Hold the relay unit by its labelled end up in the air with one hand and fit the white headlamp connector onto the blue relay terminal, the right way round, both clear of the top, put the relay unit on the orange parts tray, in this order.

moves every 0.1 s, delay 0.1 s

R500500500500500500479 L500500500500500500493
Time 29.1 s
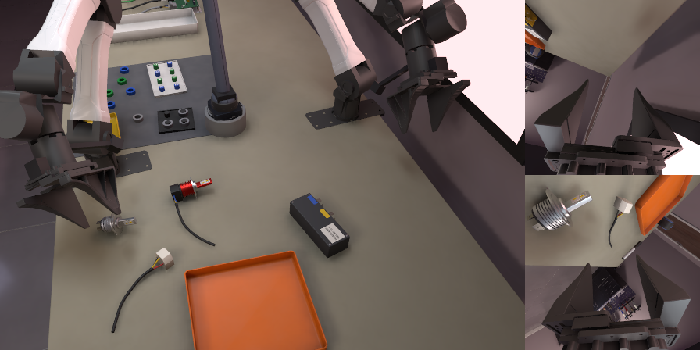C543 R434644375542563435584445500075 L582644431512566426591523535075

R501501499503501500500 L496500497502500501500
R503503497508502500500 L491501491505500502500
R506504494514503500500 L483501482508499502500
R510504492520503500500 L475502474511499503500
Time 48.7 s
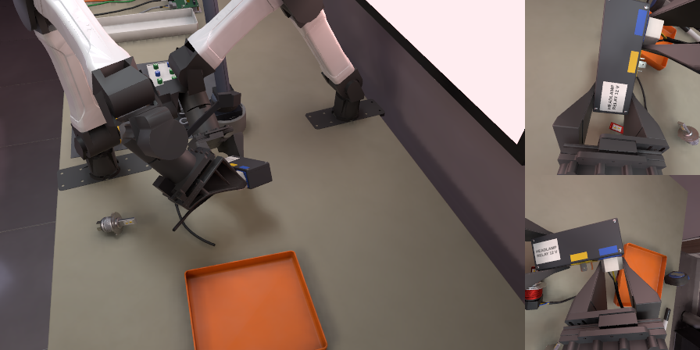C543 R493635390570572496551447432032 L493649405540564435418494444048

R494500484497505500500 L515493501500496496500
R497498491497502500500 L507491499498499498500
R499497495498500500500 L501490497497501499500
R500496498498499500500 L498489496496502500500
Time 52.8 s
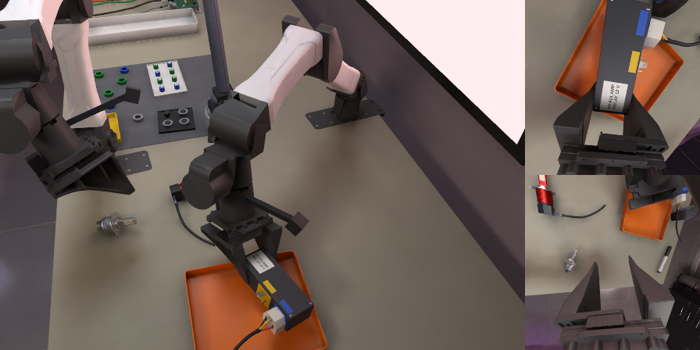C543 R448626377545587478555454431052 L505658354510595469422488439048

L501504490498500499500
L502507490499500498500
L504507491499500498500
L503505491498500499500
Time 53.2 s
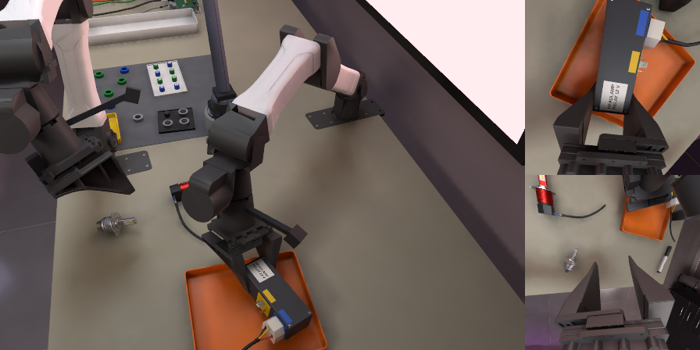C543 R448626377545587478555454431052 L506663353511595472421492439048

L502502491498500499500
L501500491
L501499491497500499500
L501499493
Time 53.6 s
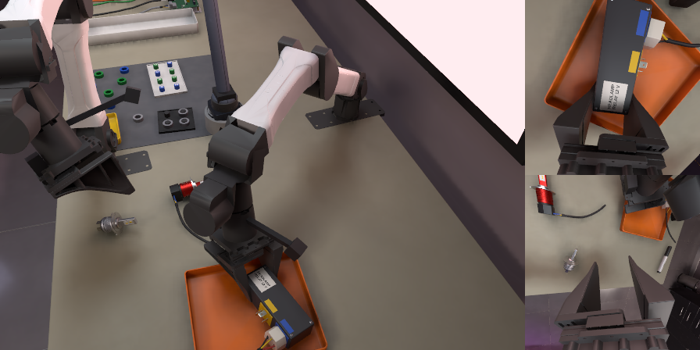C543 R448626377545587478555454431052 L507667352513596474421494439048

L501498494
hold
hold
L500498495497500497500
L498497495495500495500
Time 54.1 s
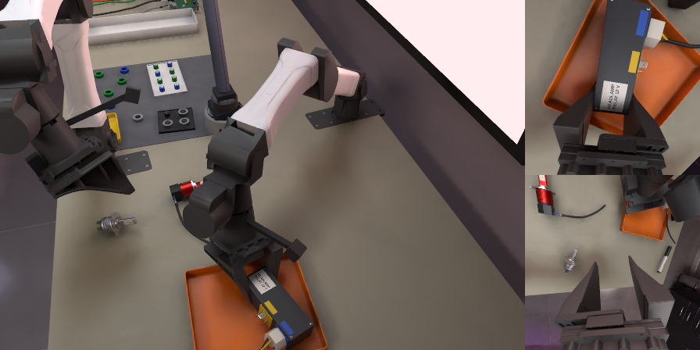C543 R448626377545587478555454431052 L506667352513596474421494439048

L500496495495500495500
L500497496496500496500
hold
hold
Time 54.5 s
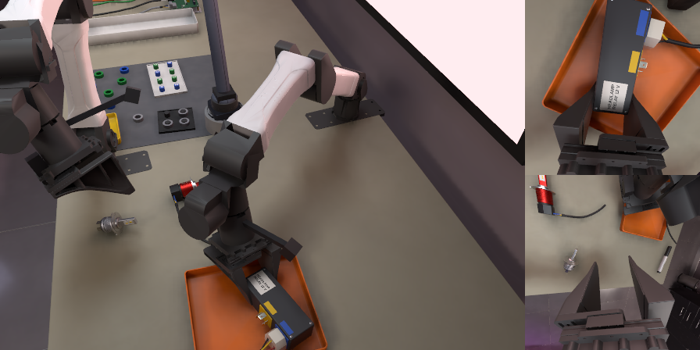C543 R448626377545587478555454431052 L506668352518594473420498440048

hold
L500500500500500500500
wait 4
L500500500
hold
hold
hold
L500500500500500500520
hold
hold
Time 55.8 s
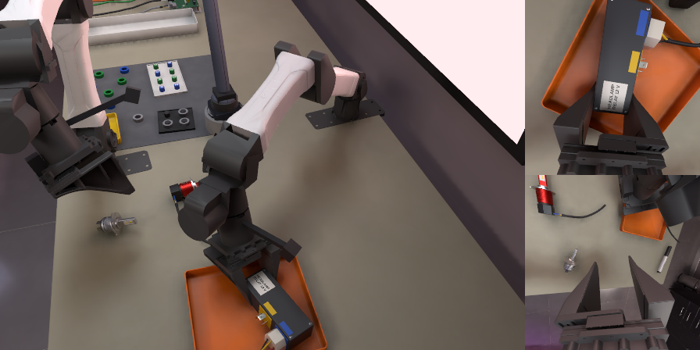C543 R448626377545587478555454431052 L507668352518595473420498439050

hold
L499498501499500500500
L499492505497500500500
L500483510
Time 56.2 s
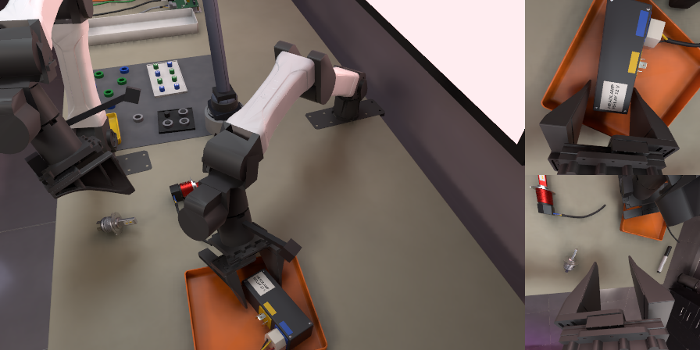C543 R448626377545587478555454431052 L506668352518594472420497440068

L499470516
L499462520
L503461525500500499500
L507468525
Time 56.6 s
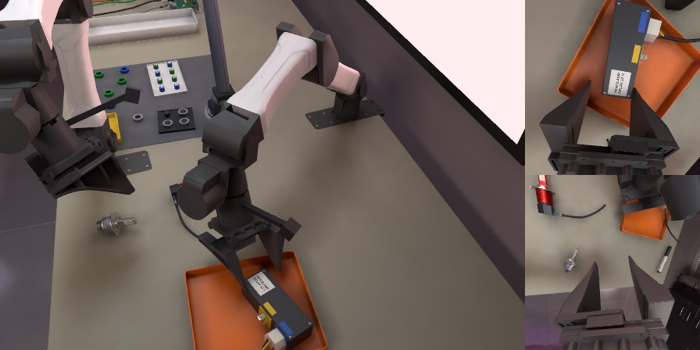C543 R448626377545587478555454431052 L506658359517594470420496440068

L508480521
L507488516
hold
hold
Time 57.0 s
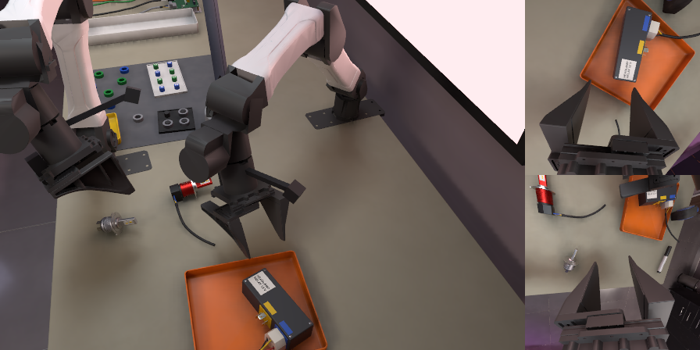C543 R448626377545587478555454431052 L508651365518594471420497440068

hold
hold
L501496502
hold
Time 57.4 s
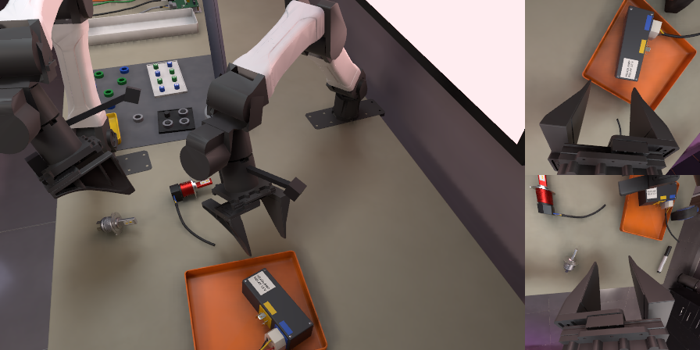C543 R448626377545587478555454431052 L508651366518594471420497440068

hold
hold
hold
hold
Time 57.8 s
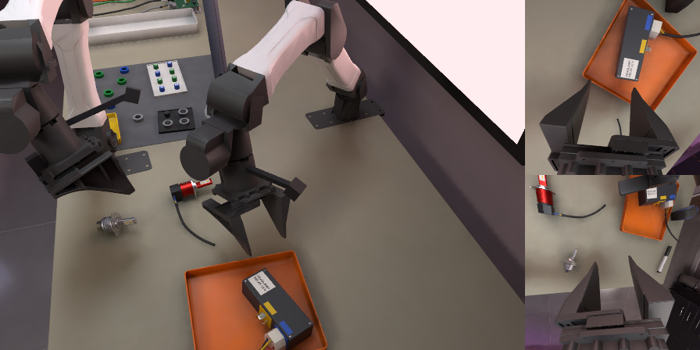C543 R448626377545587478555454431052 L508651366518594471420497440068

done
